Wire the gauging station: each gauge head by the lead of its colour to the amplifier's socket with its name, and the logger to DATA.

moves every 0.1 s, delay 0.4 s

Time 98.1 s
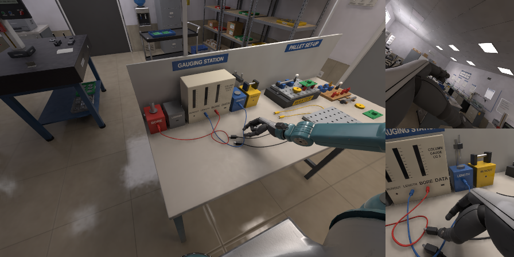C545 R560621369425565509511500599011t515529625i516566625m507543574e620548290 L394476211451504587582537544096t515512623i521394624m504394625e405537142 E478545

R511501499501500507500
hold
R501500499500500501500
hold
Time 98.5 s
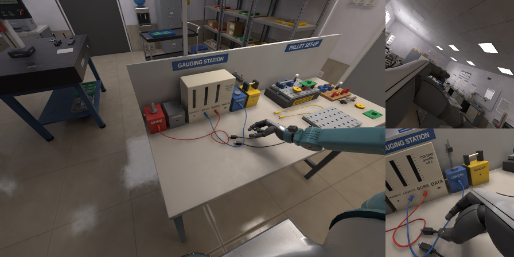C545 R566621368416553509511500599011t515529625i516566625m507543574e620548290 L394476211451504587582537544096t515512623i521394624m504394625e405537142 E478545

hold
R493501502500499500500
R486501503500498501500
R478502504500497501500
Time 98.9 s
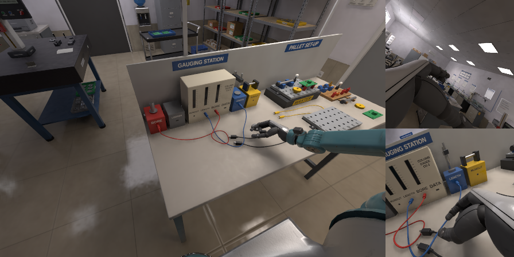C545 R568621368413549510511500599011t515529625i516566625m507543574e620549290 L394476211451504587582537544096t515512623i521394624m504394625e405536142 E478545

R473503505500496501500
R469504505500495501500
R471505505499496501500
R479509504499497501500
